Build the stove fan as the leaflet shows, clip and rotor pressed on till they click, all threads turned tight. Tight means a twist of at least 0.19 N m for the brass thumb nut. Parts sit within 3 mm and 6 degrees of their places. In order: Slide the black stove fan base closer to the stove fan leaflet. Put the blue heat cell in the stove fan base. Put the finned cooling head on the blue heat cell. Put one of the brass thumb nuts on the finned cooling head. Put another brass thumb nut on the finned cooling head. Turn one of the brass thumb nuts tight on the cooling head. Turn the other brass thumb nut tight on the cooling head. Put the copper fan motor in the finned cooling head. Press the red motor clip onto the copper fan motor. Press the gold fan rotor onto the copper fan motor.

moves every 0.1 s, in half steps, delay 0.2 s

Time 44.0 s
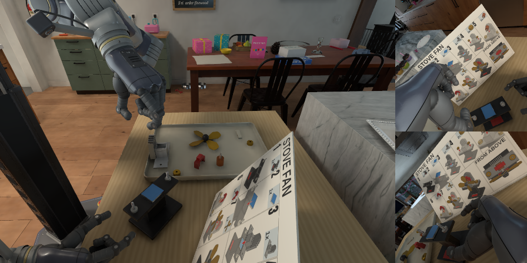C534 R456604313557518580582500442046t515505624i515588625m506544574r490540566l479539560e339577322 L472552334495600492418500558032t516485608i516420610m506457574r490459566l479461559e458535425

Lt499520506i501487504
Li501493500
Lt499506499
hold
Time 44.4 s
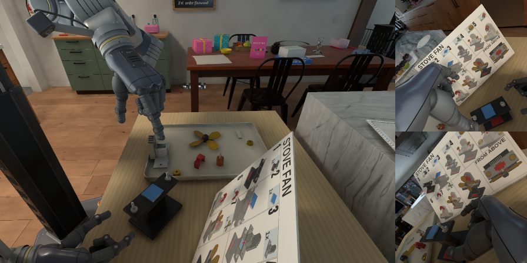C534 R456603313557517580582500442046t515505624i515588625m506544574r490540566l479539560e339577322 L472552334495600492418500558067t516509624i515397624m506457574r490459566l479461559e458535425

L498498504t499497501i500501501
R501496507 L501504513499504497500t499486501i499509501
R507498514 L505514526497510490500t499484501i499511501
R513498522 L511528541497516486500t500488500i500515501
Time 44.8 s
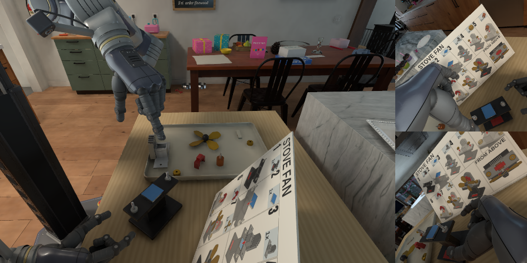C534 R457603313557517580581500442046t515505624i515588625m506544574r490540566l479539560e339577322 L472553335496600492419501559065t515507624i515398625m506457574r490459566l479461559e458536426

R515498526 L517538554496520483500t500490499i500513500
R517498526 L518546568494526483500t500494500i500513500
R518498525t500502500i500497500 L513552574495530487500t500492500i500505500e453548606
R513498522t500505500i500494500 L510554577496532494500t500497500e445538603
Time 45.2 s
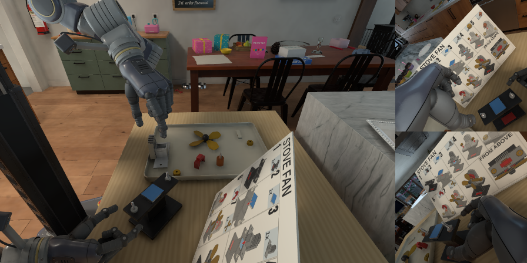C534 R460603318557517580582501442046t515505624i515588625m506544574r490540566l479539560e341577322 L476561346506599489430513570040t515492624i515416625m506457574r490459566l479461559e453546443

R508498516i500494500 L504556580496532500500t500493500i500504500m500500499r500500499l500500499e438532594
Rt500505500i500494500 L500554575495532507500t500498500i500502500m500500501r500500501l501500500
R499500502t500504500i500494500 L497550572497532512500t500497500i500505500m500500499r499500500
Rt500504500 L496548568500530517500t500501500i500499500m500500501r500500501l500500501
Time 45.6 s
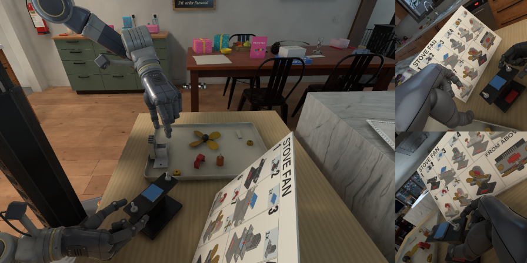C534 R463603322557517580582500442038t515510624i516582625m506544574r490540566l479539560e342577322 L477573363503599483449516585032t515485624i515420625m506457574r490460565l479461559e439553464

Rt500503500i499500500 L492546562501528520500i500499500
Rt500504500 L489542558502528522500
Rt500504500i500501500 L487538553504528523500
R497498501t500504500 L486536550503526525500
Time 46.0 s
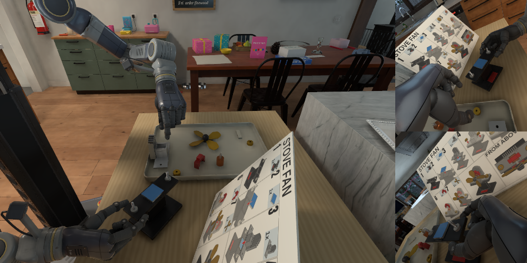C534 R463603322557518580581500442033t515514624i515580625m506544574r490540566l479539560e342577322 L476583375488598484465511593033t515486624i515420625m506457574r490460566l479461560e433554471

Rt500502500i500496500 L487536549503524525500
Rt501515498i501483498m500500498r500501498l500501498 L486536546503522525500
Rt502527494i503471494m500500497r500500497l501500497 L485536543505522526500
Rt503534490i504467491m500500497r500500497l501500497 L489544539504520523500
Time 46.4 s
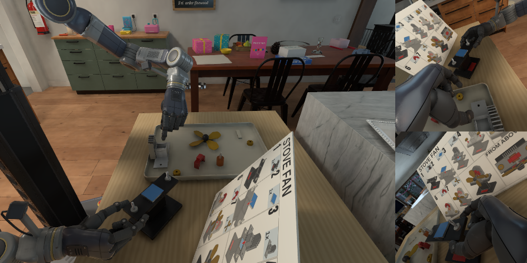C534 R463603322557518580581501442030t515516624i515579625m506544574r490540565l479539560e342577322 L472592388464593490484504599033t515486624i515420625m506457574r490460566l479461560e433553472

Rm500500497r500500497l501500497 L494554530503516519500
Rt503535490i504466490m500500497r500500497 L499552519504510512500e518498482
Rm500500497r500500497l500500498 L503544508502504505500e515498484
Rm500500497r500500497l500500498 L504528502
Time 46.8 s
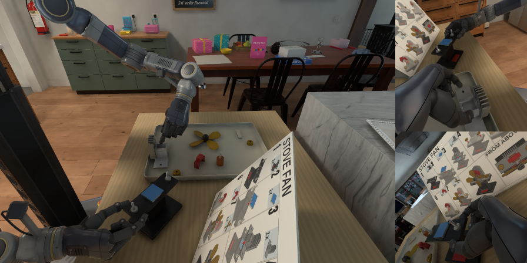C534 R463603322557518580581500442028t515518624i515578625m506544570r490540561l479539556e342577322 L470603395450587498495500600033t515486624i515420625m506457574r490460566l479461560e436553468

hold
Rm500500497r500501497l500501498
hold
Rm500500497l500501498
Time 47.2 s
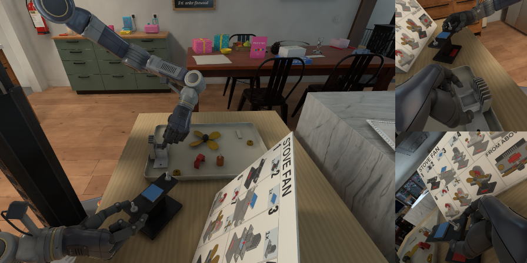C534 R463603322557518580582500442028t515518624i514578625m506544567r491540559l479539554e342577322 L471607395450586498496500600033t515486624i515420625m506457574r490460566l479461560e437553467

hold
Rm500501498r499501499l500501499
L499498497
hold
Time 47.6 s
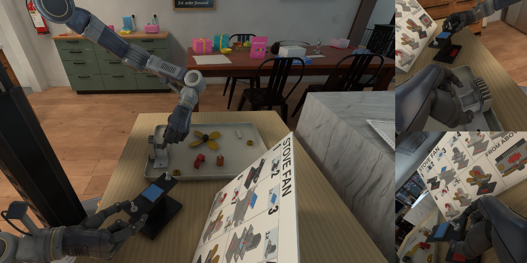C534 R463603322557518580582500442028t515518624i514578625m507544563r490541557l479541552e342577322 L471607395450587498496500600033t515486624i515420625m506457574r490460566l479461560e437553467

Rr500502499
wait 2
L491510501
L487520501
L483524500
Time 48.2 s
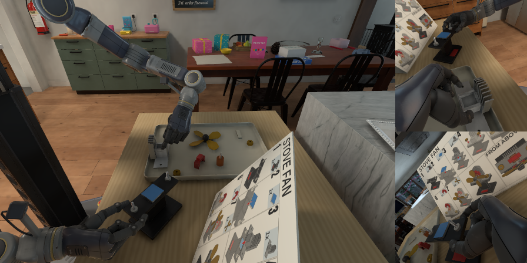C534 R463603322557518580582500442029t515518624i514578625m506545563r490543556l478541551e342577322 L471607395450587498496500600033t515486624i515420625m506457574r490460566l479461560e436554467

L483522500t500496500i500504500
L487518499t500495500i500505500
L489514500t500495500i500505500
Lt500496500i500505500
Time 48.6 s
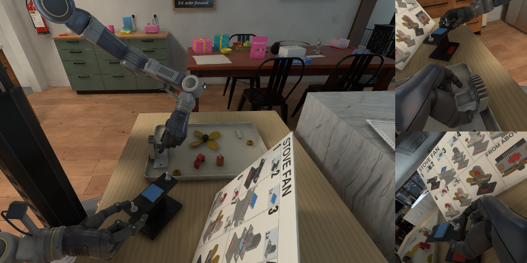C534 R463603322557518580582500442029t515518624i514578625m506545563r490543556l478541551e342577322 L468612395450587498496500600032t515486624i515421625m506457574r490460566l479461560e434556467

Lt500496500i500505500
Lt500496500i500505500
Lt500496500i500500499
L498500499t501493499i501508499m500500499r500500499l500500499
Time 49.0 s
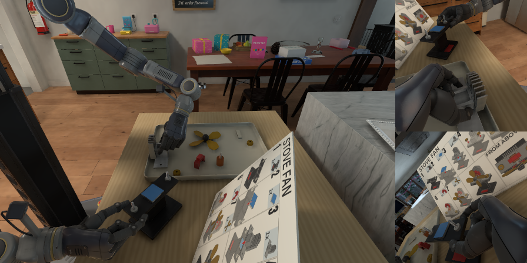C534 R463603322557518580582500442029t515518624i514578625m506545563r490543556l478541551e342577322 L467614395450587498496500600023t515480624i515427626m506457574r490460566l479461560e433557467

Lt502477494i503524493m500500497r500500497l500500498
Lt504464486i506538485l501500497
L497498501t504460484i506540483m500500497r500500497
Rt502535489i505465490 L497494501t504460483i507540482m500500497r499500497l501499497
L497488501m500500497
L498480499i507541482m500500497r500500497l500500498
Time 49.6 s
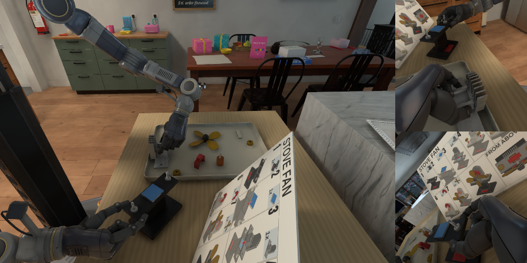C534 R463603322557518580582500442029t515518624i514578625m506545563r490543556l478541551e342577322 L467614395450587498496500600019t515477624i515429625m506456571r491460563l479461557e433557467

L498472499t504461484m500500497r500499497l500500498
L500464500
L499462502m500500497r500499497l500499498e507486509
L497466501e507486509
